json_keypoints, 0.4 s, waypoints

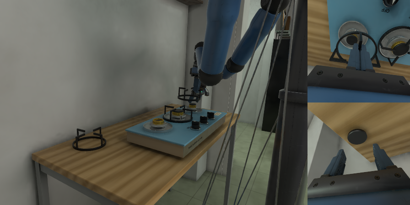R 654 -472 56, 47 -6 -88, 14 99 1, 66. L 412 -142 210, 9 0 -100, -22 98 -2, 5. Base. Camera -281 885 394, 69 -69 -22, -70 -71 2
{"right": {"points": [597.6, -464.9, 161.6, 647.6, -514.8, 55.4, 659.4, -429.2, 55.9]}, "left": {"points": [401.2, -141.3, 329.2, 408.8, -129.2, 209.3, 414.4, -154.0, 209.9]}, "base": [0.0, 0.0, 0.000]}

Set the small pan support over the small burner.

{"right": {"points": [597.3, -463.4, 161.3, 647.3, -513.6, 55.3, 659.2, -428.0, 55.5]}, "left": {"points": [393.3, -168.8, 317.1, 399.4, -157.5, 197.3, 403.6, -177.1, 197.4]}}
